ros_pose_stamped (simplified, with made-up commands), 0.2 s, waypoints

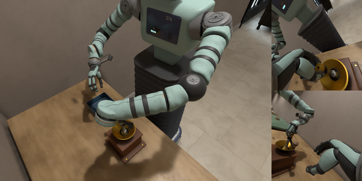R 410 -126 1062, 20 49 -85, 85 34 40, 46, tips 13 10 105, 20 69 106, 5 68 106. L 456 90 1033, 1 0 -100, 87 49 1, 21, tips 13 -22 104, 21 -56 105, 5 -56 105. Base. Camera 729 417 1653, -52 -47 -72, -66 75 -1
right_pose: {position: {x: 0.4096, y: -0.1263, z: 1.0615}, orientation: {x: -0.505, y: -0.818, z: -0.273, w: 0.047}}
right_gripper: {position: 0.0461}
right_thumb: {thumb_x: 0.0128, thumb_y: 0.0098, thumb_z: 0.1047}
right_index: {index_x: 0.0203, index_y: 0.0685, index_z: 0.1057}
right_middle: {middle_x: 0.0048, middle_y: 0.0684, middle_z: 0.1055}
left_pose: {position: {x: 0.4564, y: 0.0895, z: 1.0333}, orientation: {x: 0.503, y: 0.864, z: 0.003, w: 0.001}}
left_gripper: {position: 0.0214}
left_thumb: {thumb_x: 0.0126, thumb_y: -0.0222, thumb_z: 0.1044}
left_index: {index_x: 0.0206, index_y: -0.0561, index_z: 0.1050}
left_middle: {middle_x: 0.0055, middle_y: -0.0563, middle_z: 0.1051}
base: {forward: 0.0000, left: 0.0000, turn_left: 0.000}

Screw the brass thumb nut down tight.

right_pose: {position: {x: 0.4094, y: -0.1265, z: 1.0616}, orientation: {x: -0.505, y: -0.818, z: -0.273, w: 0.047}}
right_thumb: {thumb_x: 0.0130, thumb_y: 0.0093, thumb_z: 0.1047}
right_index: {index_x: 0.0203, index_y: 0.0687, index_z: 0.1057}
left_pose: {position: {x: 0.4561, y: 0.0892, z: 1.0346}, orientation: {x: 0.307, y: 0.952, z: 0.003, w: 0.002}}
left_gripper: {position: 0.0233}
left_thumb: {thumb_x: 0.0126, thumb_y: -0.0221, thumb_z: 0.1043}
left_index: {index_x: 0.0201, index_y: -0.0582, index_z: 0.1051}
left_middle: {middle_x: 0.0054, middle_y: -0.0573, middle_z: 0.1051}
base: {forward: 0.0001, left: 0.0000, turn_left: 0.000}
